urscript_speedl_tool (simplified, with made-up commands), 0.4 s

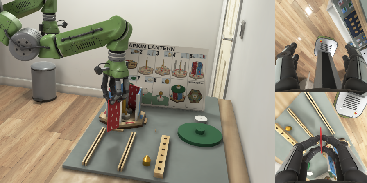R -52 473 1091, -1 100 -1, -71 0 70, 0, tips 18 -7 146, 18 7 146, -18 8 146, -18 -7 146. L -385 435 1523, 0 100 0, 66 0 -75, 126, tips 18 74 147, 18 -74 147, -18 -74 147, -18 74 147. Base. Camera 657, 3 37 93, 100 -7 0

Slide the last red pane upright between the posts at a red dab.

right: speedl(in_tool([-0.204, 0.064, 0.017, 0.00, 0.00, 0.74]), a=5)
right: rq_move(255)
right: set_thumb([0.000, 0.000, 0.000])
right: set_index([0.000, 0.000, 0.000])
right: set_middle([0.000, 0.000, 0.000])
right: set_ring([0.000, 0.000, 0.000])
left: speedl(in_tool([0.000, 0.000, 0.000, 0.00, 0.00, 0.00]), a=5)
left: rq_move(0)
left: set_thumb([0.000, 0.000, 0.000])
left: set_index([0.000, 0.000, 0.000])
left: set_middle([0.000, 0.000, 0.000])
left: set_ring([0.000, 0.000, 0.000])
set_base([0.000, 0.000, 0.000])
